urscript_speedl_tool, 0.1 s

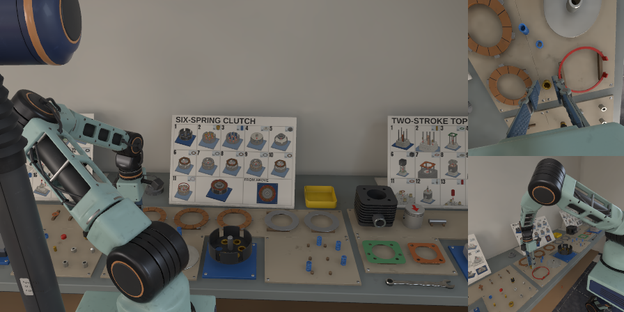R -297 790 1050, 0 100 -1, -5 -1 -100, 33. Base. Camera 824, -1 47 88, 100 2 0

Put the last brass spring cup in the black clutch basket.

speedl(in_tool([0.001, 0.000, -0.007, 0.00, 0.00, 0.00]), a=5)
rq_move(221)
set_base([0.000, 0.000, 0.00])
